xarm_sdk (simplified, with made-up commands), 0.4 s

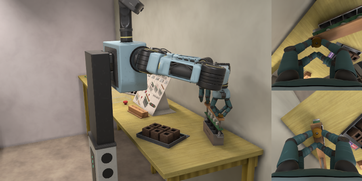R 459 -234 178, 0 1 -100, -87 49 1, 18, tips 18 -16 130, 19 18 130, -19 5 126, -19 -4 126. L 519 -11 177, 0 0 -100, -68 -74 0, 18, tips 20 17 130, 19 -18 130, -19 -5 126, -19 5 126. Base. Camera -352 -1272 622, 32 92 -24, 94 -34 -4
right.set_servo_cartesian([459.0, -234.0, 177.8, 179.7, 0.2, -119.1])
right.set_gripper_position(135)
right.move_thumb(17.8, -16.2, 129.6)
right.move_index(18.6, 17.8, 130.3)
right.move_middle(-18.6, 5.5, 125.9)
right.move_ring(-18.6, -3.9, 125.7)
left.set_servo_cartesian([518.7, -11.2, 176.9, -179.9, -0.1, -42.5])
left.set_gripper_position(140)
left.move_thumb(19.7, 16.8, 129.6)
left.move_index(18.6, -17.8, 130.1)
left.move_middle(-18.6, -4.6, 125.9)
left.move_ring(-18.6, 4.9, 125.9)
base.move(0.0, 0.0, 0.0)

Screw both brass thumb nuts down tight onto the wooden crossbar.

right.set_servo_cartesian([459.1, -234.4, 177.9, 179.6, 0.3, -121.6])
right.set_gripper_position(24)
right.move_thumb(18.6, 13.7, 113.0)
right.move_index(18.6, -26.4, 97.3)
right.move_middle(-18.6, -25.3, 101.9)
right.move_ring(-18.6, 26.0, 101.7)
left.set_servo_cartesian([519.0, -10.7, 177.2, -179.9, -0.1, -44.7])
left.set_gripper_position(24)
left.move_thumb(18.6, -11.4, 113.7)
left.move_index(18.6, 25.0, 99.2)
left.move_middle(-18.6, 24.2, 102.9)
left.move_ring(-18.6, -24.0, 102.9)
base.move(0.0, 0.1, 0.0)
